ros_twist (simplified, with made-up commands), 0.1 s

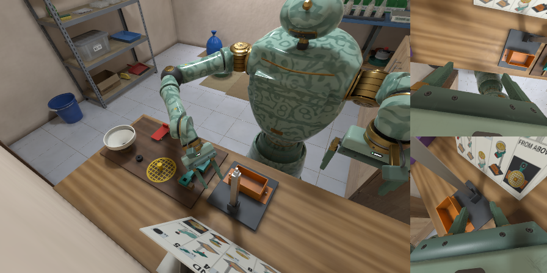R 592 -64 125, 17 67 -72, 88 -43 -19, 50. L 480 264 301, 0 0 -100, 0 -100 0, 110. Base. Camera 869 161 719, -52 -45 -72, -60 80 -7

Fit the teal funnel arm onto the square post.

right_twist: {linear: {x: -0.005, y: -0.072, z: -0.015}, angular: {x: -0.37, y: 0.27, z: -0.50}}
right_gripper: {position: 0.050}
left_twist: {linear: {x: 0.000, y: 0.000, z: 0.000}, angular: {x: 0.00, y: 0.00, z: 0.00}}
left_gripper: {position: 0.110}
cmd_vel: {linear: {x: 0.000, y: 0.000}, angular: {z: 0.00}}
